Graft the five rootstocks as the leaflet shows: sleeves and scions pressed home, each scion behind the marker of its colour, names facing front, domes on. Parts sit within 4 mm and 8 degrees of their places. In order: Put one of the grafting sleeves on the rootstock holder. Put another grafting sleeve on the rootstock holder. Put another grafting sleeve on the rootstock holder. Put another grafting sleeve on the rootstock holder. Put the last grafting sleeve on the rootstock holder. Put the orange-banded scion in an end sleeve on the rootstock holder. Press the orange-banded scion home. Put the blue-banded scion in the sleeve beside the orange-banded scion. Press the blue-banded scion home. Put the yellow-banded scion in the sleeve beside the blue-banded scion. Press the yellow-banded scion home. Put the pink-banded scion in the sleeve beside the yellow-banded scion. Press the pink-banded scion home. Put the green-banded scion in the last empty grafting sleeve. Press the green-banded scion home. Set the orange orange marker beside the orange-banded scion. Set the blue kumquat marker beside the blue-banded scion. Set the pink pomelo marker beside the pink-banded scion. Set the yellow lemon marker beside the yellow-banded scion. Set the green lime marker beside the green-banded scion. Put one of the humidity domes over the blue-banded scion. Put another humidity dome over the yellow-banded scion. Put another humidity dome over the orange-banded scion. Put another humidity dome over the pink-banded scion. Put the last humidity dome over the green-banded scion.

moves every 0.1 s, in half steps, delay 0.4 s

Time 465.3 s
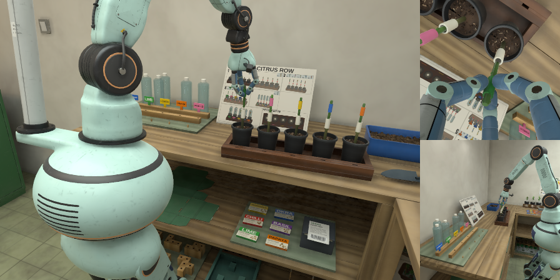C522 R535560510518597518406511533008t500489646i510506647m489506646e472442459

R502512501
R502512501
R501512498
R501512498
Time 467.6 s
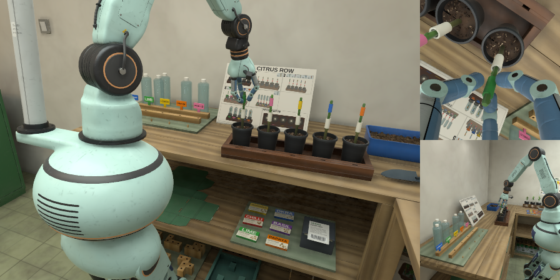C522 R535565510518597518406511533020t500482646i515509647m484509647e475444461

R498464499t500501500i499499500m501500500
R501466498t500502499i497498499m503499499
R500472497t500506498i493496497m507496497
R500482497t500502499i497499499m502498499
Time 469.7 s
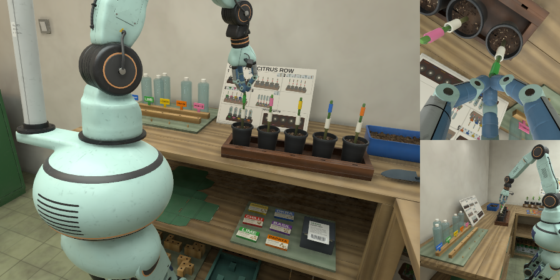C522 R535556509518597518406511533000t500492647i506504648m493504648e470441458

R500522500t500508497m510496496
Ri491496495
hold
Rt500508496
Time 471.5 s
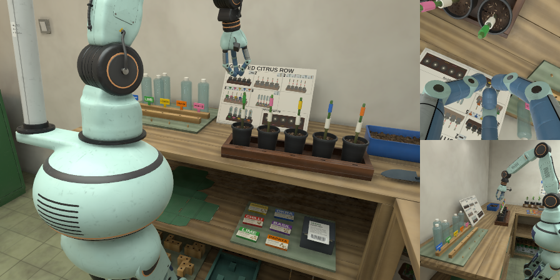C522 R525542524518597517414507551019t500481646i514508646m485508646e464439457

R449526572506534508500
R450528570508536507500
R451528569509536508500
R451528566508534509500
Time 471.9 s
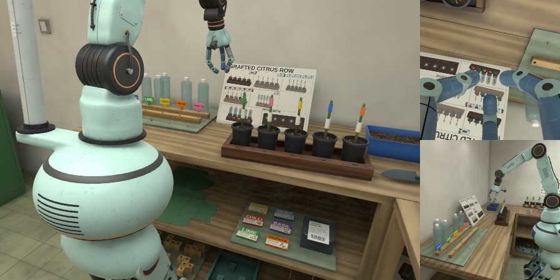C522 R513545541517597517430500571028t500478647i519511646m481511646e463442465

R454528563506534508500
R452528564506534508500
R451528566506534508500
R451530566506536508500
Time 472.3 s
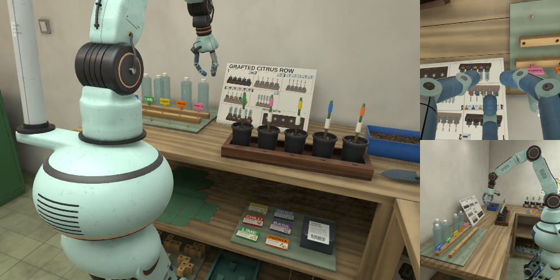C522 R502551556516597517451493587028t500478647i519511647m481511646e463447476

R452532567508534507500
R452534567508534507500
R452538567506534508500
R451546572506536508500
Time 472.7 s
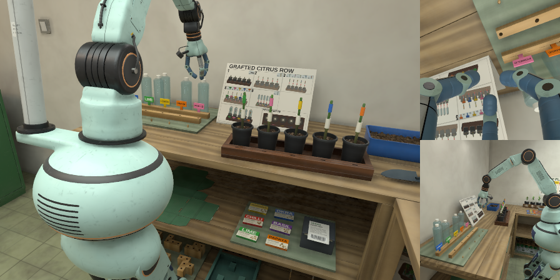C522 R491557570515598516477488596028t500478647i519511647m481511646e462454487

R452552574508534507500
R453554573508532507500
R455558567506530508500
R462560562505524507500
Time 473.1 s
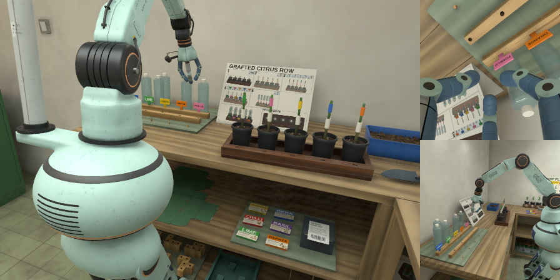C522 R481565585514598516504483599028t500478647i519511647m481511646e459464499

R473556550505518504500
R481550537504514501500
R492540522504510501500
R498528511503506503500
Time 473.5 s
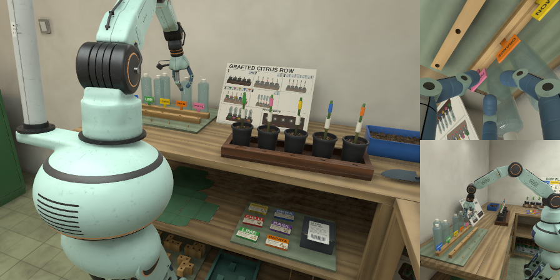C522 R471578600513598516526481595028t500478647i519511647m481511646e455480512

R500516506
hold
hold
hold
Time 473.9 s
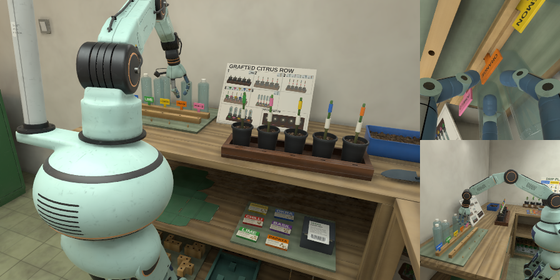C522 R468587606514598517535480592028t500478647i519511647m481511646e454489517

R505510504t500503499i497498499m503498499
R508522507t500508497i491494496m509495496
R508534507t500503499i496497499m504498499
R508538507t500507497i491495496m509495496
R506536505t500496502i505503502m496502502
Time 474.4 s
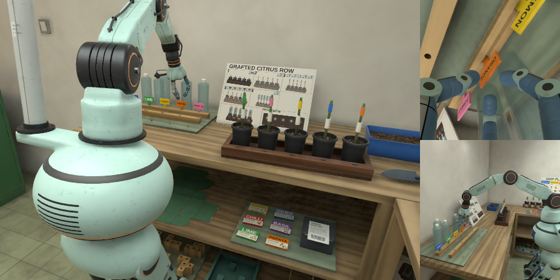C522 R468588606513598517535479591028t500478647i519511647m481511646e454491517

R503530503
R502522501
R500516500
hold
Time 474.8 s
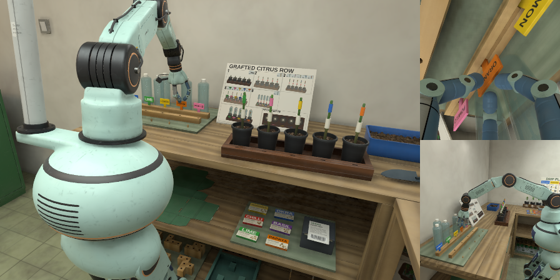C522 R470595608513598517535480592012t500484644i511506644m488507644e455496519

R500502500
Rt500505500i497498501m503498501
hold
Rt500505500i496498500m504498500
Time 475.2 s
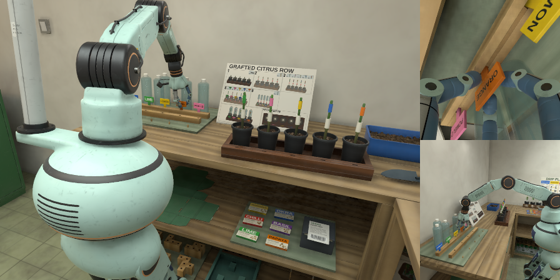C522 R470599608513598517535479592024t500479647i518510646m483510646e455499520

Rt500505500i495497500m505497500
Rt500505500i495497500m505497500
Rt500505500i495497500m505497500
Rt500505500i495497500m505497500
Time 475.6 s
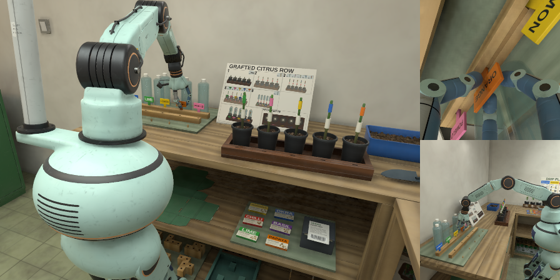C522 R470599608513598517535479592019t500483647i516509647m485508647e455499520

Rt500500499i494497499m506497499
Rt500500499i494496499m506496499
Rt500503498i497498498m503498498
Rt500512495i490494493m510493493
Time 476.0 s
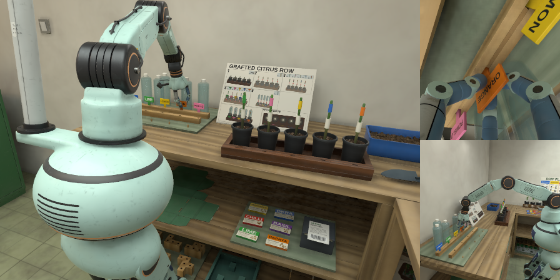C522 R470599608513598517535479592009t500488647i511506647m490506647e455499520

Rt500519491i482489486m518489486
Rt500522488i477486481m523486481
R500494500i478486482m522486482
R500488500
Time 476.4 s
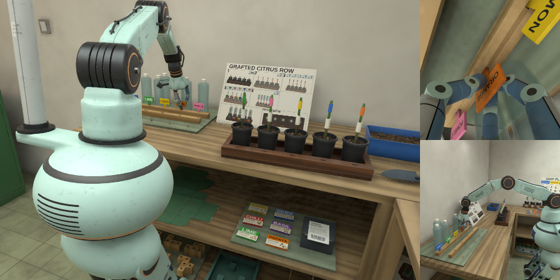C522 R470599608513598517535479592004t500487647i507505647m493505647e455499520

R498482499
R498476496
R497470492
R495468488
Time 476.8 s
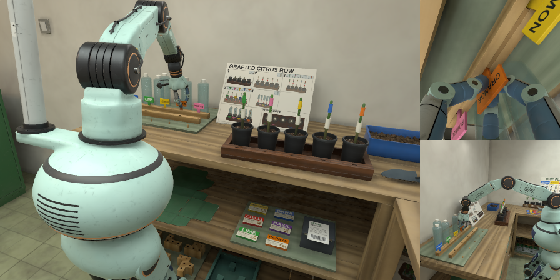C522 R470599608513598517535479592000t500490646i506505646m495505646e455498520

R493474486
R495480488i479486483
R498490493
hold
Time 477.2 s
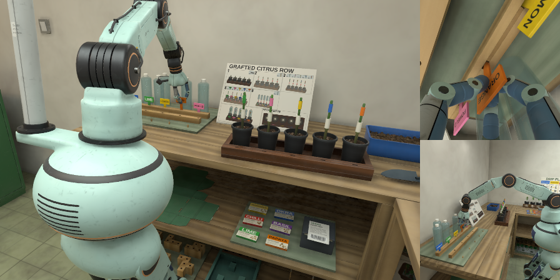C522 R470593606513598517535479591000t500490646i505505645m495505646e455492518

hold
hold
R501486496
R505470488
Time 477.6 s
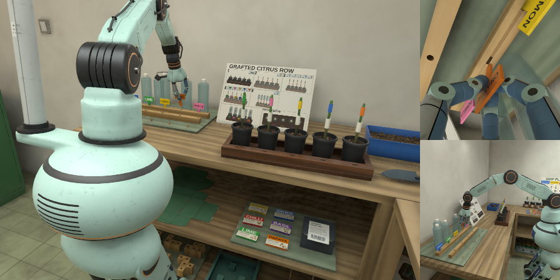C522 R469589604513598517535479591000t500490646i505505645m495505646e454489516

R518454476498498499500
R534446466498496499500
R551440457498496499500
R563438449498496499500
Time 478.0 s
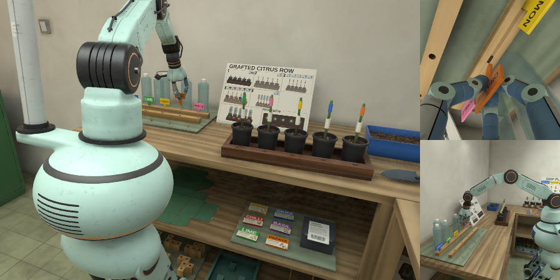C522 R469586603513598517535479591000t500490646i505505645m495505646e455486515

R571440445497496500500
R574446445496496499500
R580450445496496499500
R580454447497494497500
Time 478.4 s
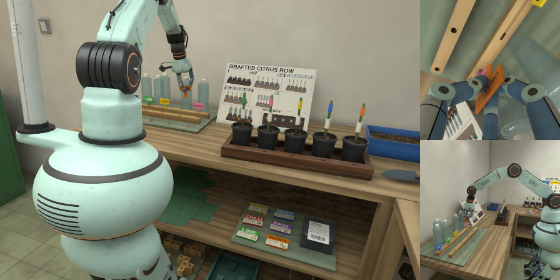C522 R480574594514598517532479593000t500490646i505504645m495505646e459473507

R583460447497494497500
R584466446496496499500
R588470447497496500500
R591474447498496499500
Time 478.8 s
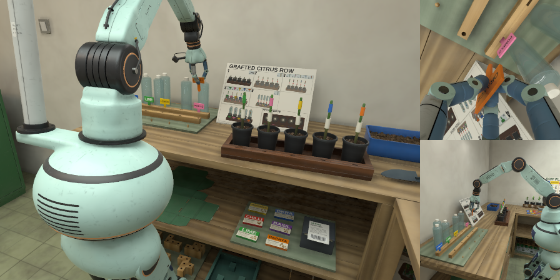C522 R497563582514598516528481594000t500490646i505504645m495505646e466464497

R593480448497496497500
R591484449496496499500
R594488446496496499500
R591492444
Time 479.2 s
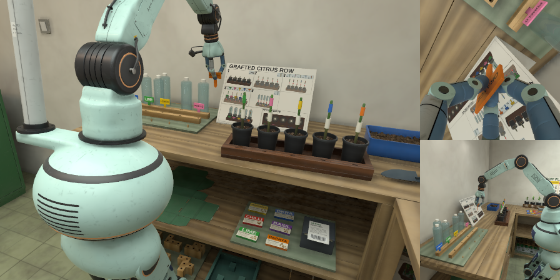C522 R516556571514598515524482595000t500490646i505504645m495505646e473459490

R589492442497498497500
R586494440496498499500
R585494436496498499500
R582494433497498500500
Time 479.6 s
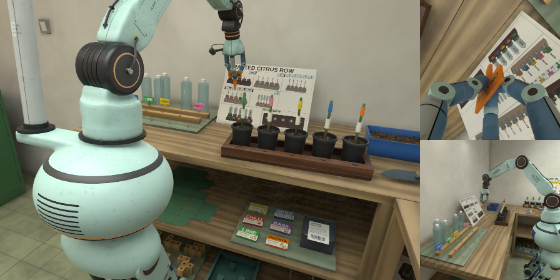C522 R536553559513598513522484596000t500490646i505504645m495505646e481459485

R577492426497498500500
R574492421497500500500
R569488420496500499500
R565488416496500499500
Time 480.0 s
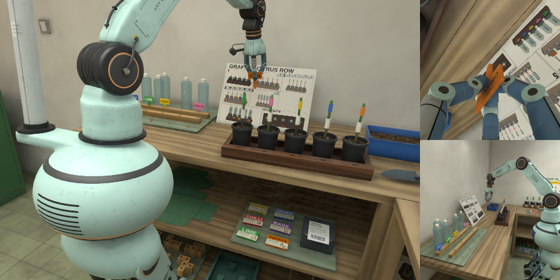C522 R555552545513598511520486597000t500490646i505504645m495505646e489460480

R562488413497502500500
R560490412496502502500
R559492411496502502500
R557494409496502502500
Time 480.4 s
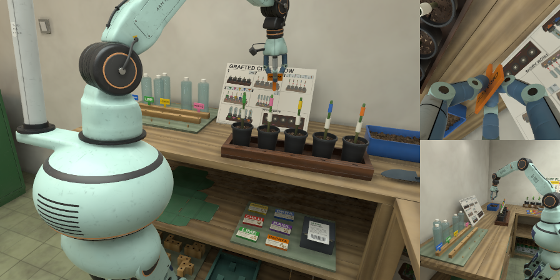C522 R570550528513599509519488597000t500490646i505504645m495505646e496460473

R554500410496502502500
R556506408497504500500
R557514412497504500500
R556522416496504502500
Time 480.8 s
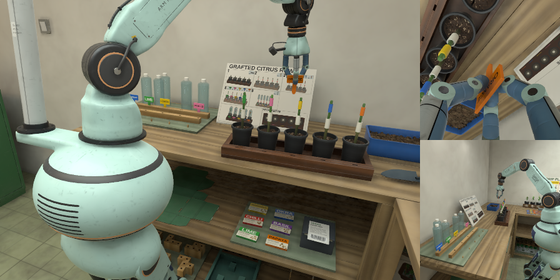C522 R583548508511599507521491597000t500490646i505504645m495505646e502461466

R559536419496504502500
R561548423496504502500
R559558432
R558564442499504502500
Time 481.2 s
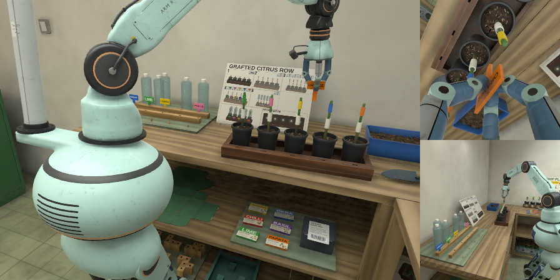C522 R596550489510599505523493597000t500490646i505504645m495505646e510466459

R556574448499506502500
R553580454497504500500
R548582462497504500500
R543580471
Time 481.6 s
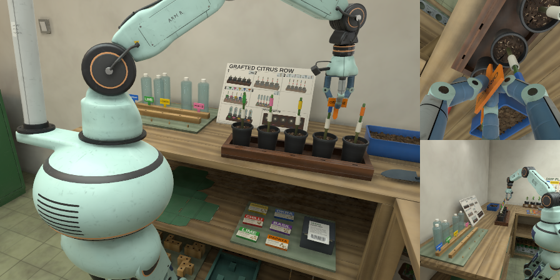C522 R609562474508600503526495596000t500490646i505504645m495505646e522478454

R534574479498502499500
R525560487498502499500
R514544493500502500500
R507532495500502500500
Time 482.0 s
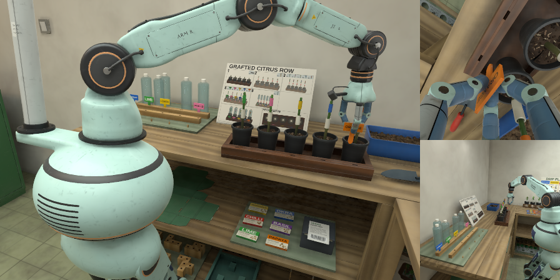C522 R620580465507600501529497596000t500490646i505504645m495505646e532498450

R503516497
hold
R500500500
hold
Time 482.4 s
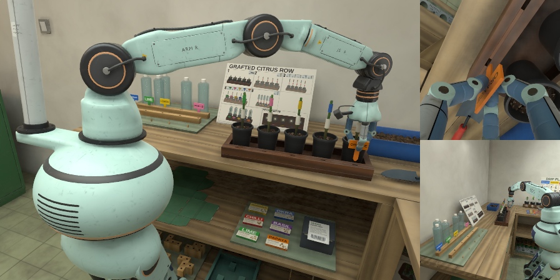C522 R623591463506600501530498595000t500490646i505504645m495505646e535510449

hold
R502502501
R502506501
R500510500
R500512500
R500512500
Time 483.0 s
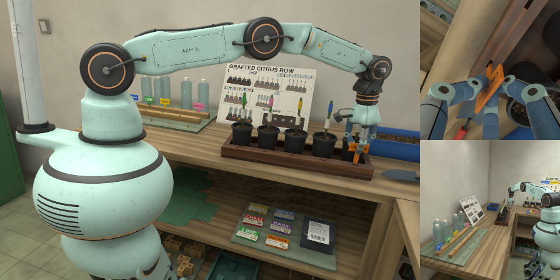C522 R623591463507600500531497595000t500490646i505504645m495505646e536510449

R500510500
R500510500
R500512500
R500512500
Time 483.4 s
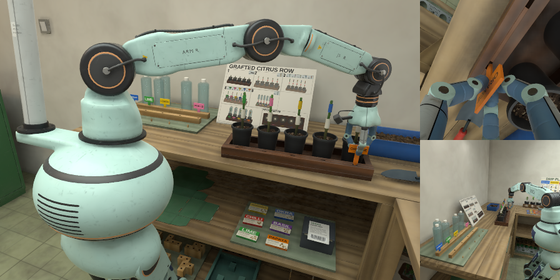C522 R624593463507600500531498595000t500490646i505504645m495505646e536512449

R500510500
R500510500
R502512501
R502512501
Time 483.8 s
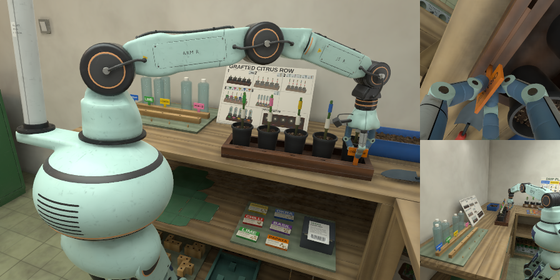C522 R624596463507600500531498595000t500490646i505504645m495505646e536513449

R500512500
hold
R500502500
hold
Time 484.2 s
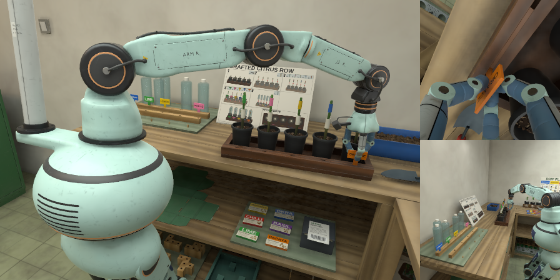C522 R624598463507600500531498595000t500490646i505504645m495505646e536515449

hold
Rt500512494i487491491m514491491
Rt500502499i498498499m503498499
Rt500498500i501501500m499501500
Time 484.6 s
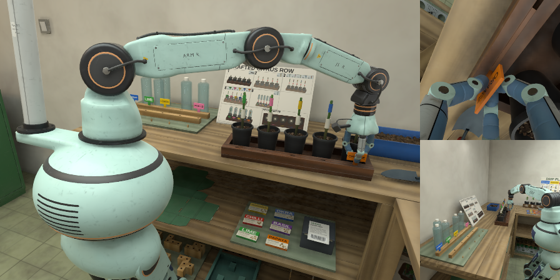C522 R624599463507600500530498595000t500490646i505504645m495504646e536516449

Rt500497500i503502500m497502500
Rt500497499i503502499m497502499
hold
Ri502501500m498501500
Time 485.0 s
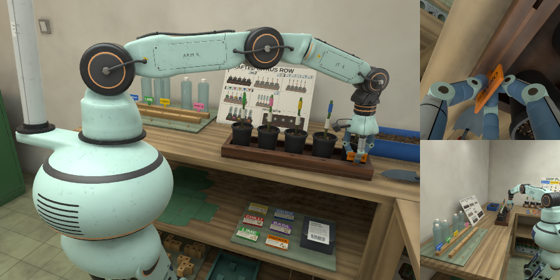C522 R624599463507600500530498595003t500488647i507505646m494505646e536516449

Ri503501501m497501501
R500494500t500493500i509504501m490504501
R500476500i509504501
R493454502
